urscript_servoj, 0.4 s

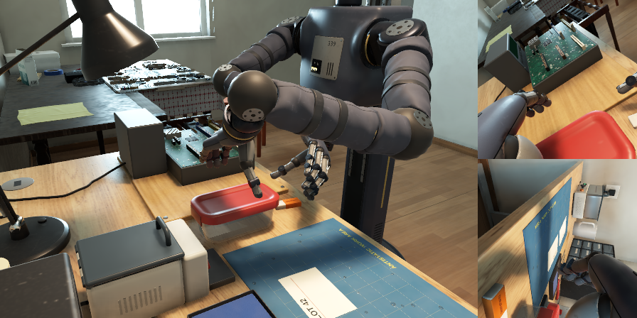R joints 70 -13 -99 94 8 -64 15, 427 285 58, 82 7 -57, -6 100 4, 96, tips 15 -12 123, 21 106 124, 4 106 125, -13 107 122, -28 104 102. L joints 58 41 -34 70 96 -103 -65, 554 282 98, -10 -5 -99, -1 100 -4, 96, tips 15 26 115, 21 -120 115, 4 -120 117, -13 -121 113, -28 -116 93. Torso joints 552. Camera 856 861 408, -43 -82 -38, -88 47 -1
servoj([1.2269, -0.2287, -1.7325, 1.6421, 0.1350, -1.1173, 0.2561]) # right
rq_move(0) # right
set_thumb([0.015, -0.012, 0.123]) # right
set_index([0.021, 0.106, 0.124]) # right
set_middle([0.004, 0.106, 0.125]) # right
set_ring([-0.013, 0.107, 0.122]) # right
set_little([-0.028, 0.104, 0.102]) # right
servoj([1.0121, 0.7193, -0.5914, 1.2288, 1.6669, -1.7998, -1.1306]) # left
rq_move(0) # left
set_thumb([0.015, 0.026, 0.115]) # left
set_index([0.021, -0.120, 0.115]) # left
set_middle([0.004, -0.120, 0.117]) # left
set_ring([-0.013, -0.121, 0.113]) # left
set_little([-0.028, -0.116, 0.093]) # left
set_torso([0.552])

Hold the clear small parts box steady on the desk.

servoj([1.1476, -0.2095, -1.6981, 1.5762, 0.0917, -1.0509, 0.1869]) # right
servoj([1.0105, 0.7195, -0.5908, 1.2286, 1.6667, -1.7977, -1.1315]) # left
set_index([0.021, -0.119, 0.116]) # left
set_ring([-0.013, -0.121, 0.112]) # left
set_little([-0.029, -0.118, 0.092]) # left
